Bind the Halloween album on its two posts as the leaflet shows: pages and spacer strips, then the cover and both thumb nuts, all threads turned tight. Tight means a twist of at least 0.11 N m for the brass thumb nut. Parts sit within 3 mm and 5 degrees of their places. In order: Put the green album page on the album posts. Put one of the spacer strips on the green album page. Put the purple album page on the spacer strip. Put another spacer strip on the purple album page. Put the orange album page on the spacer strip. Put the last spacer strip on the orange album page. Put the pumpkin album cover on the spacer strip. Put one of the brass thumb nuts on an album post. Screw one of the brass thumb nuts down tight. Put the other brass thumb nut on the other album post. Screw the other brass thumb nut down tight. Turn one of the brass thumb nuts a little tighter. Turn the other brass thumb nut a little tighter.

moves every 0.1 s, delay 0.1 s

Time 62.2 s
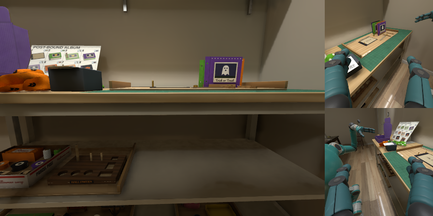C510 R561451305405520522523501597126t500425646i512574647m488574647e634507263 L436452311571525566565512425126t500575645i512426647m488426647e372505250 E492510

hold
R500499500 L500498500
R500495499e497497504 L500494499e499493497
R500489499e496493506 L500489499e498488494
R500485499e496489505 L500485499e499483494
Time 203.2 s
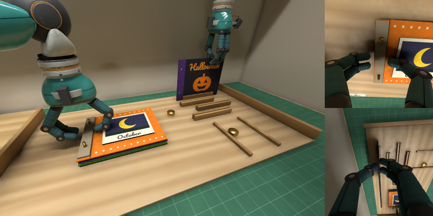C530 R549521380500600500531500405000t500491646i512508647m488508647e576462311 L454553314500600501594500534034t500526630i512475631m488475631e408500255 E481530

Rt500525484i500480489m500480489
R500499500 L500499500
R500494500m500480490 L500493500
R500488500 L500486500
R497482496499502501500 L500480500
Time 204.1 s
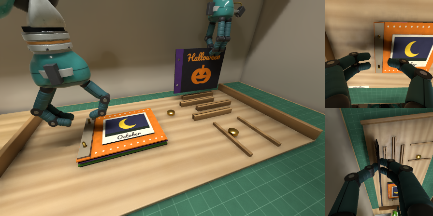C530 R544511374495600494521495402000t500493644i512507646m488508646e578457310 L455540313504600506598495519034t500526630i512475631m488475631e403494255 E481530

R470486463487516506500e508494498 L507473496513538497500
R471487464487515505500e506497499 L507475495514539498500
R470487464486515504500e504499499 L508475496516539499500
R470485464486515504500e504498498 L507474496518538501500
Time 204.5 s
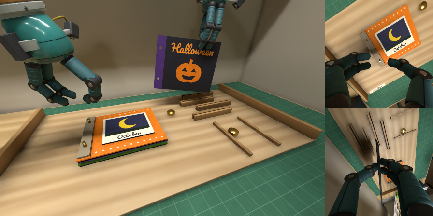C530 R530505358484596478499478402000t500493644i512507646m488508646e581455309 L459527312515596522592494461034t500526630i512475631m488475631e395490250 E481530

R470486463485515504500 L507475495519537503500
R471486464485515503500 L508475496520536504500
R471488464485515502500 L508476496520535506500
R470487464484514501500 L507475496522534508500
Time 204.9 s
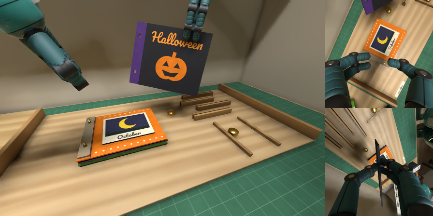C530 R516499341473589463479457412000t500493644i512507646m488508646e583455309 L463516311527588538557517419034t500526630i512475631m488475631e389486245 E481530

R470487464484513501500 L507475496523534508500
R470487464484513501500 L507475496524533510500
R471488465484512500500 L507475496525531511500
R475489470485510500500 L508474497526530513500
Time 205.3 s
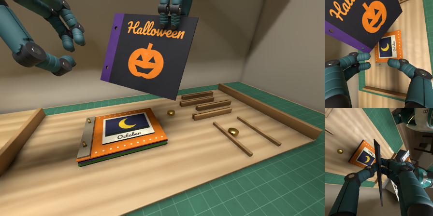C530 R502493325463578450464438430000t500493644i512508646m488508646e582456309 L466504309538577552508553416034t500526630i512475631m488475631e384482239 E481530

R481492477489508500500 L507476497526527514500
R490495488494505500500 L507479497524523512500
R498498496 L505485497518517509500
R500500500 L503492499510509505500
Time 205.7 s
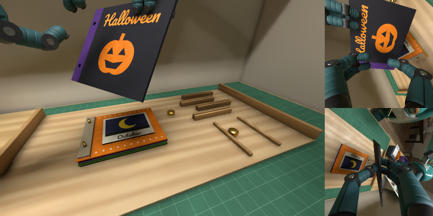C530 R495490317458571444457430443000t500493644i512508646m488508646e582456309 L469494308546564562468577444034t500526630i512475631m488475631e380479235 E481530

L501497500503503502500
hold
Rt500523487m500479489
Lm500499500
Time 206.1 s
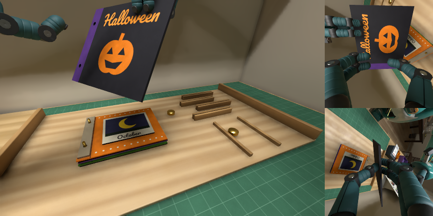C530 R495490317458571444457430443000t500493644i512508646m488508646e582456309 L470493308547562563463579451034t500526630i512475631m488475631e380479235 E481530

Lt500510506i500490506m500490506
Lt500534511i500465512m500465512
Lt500559504i500439505m500439505
Lt500562490i500437492m500437492
Lt500542485m500459487
